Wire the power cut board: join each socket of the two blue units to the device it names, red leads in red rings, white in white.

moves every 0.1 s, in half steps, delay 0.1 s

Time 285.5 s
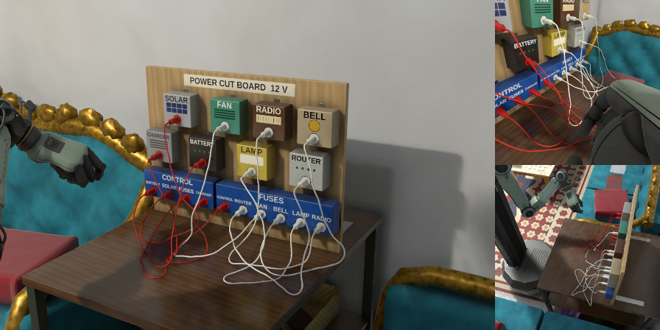C518 R397624601516586548596497473017t522531629i523582631m508552590r487548580e366626507

hold
hold
hold
hold
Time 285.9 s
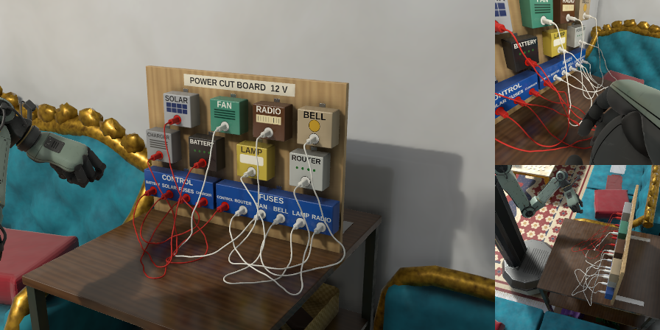C518 R397624601516586548596497473017t522531629i523582631m508552590r487548580e366626507

hold
hold
hold
hold
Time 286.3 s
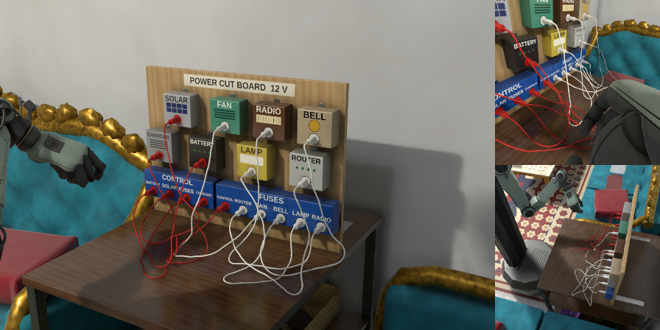C518 R397624601516586548596497473017t522531629i523582631m508552590r487548580e366626507

done
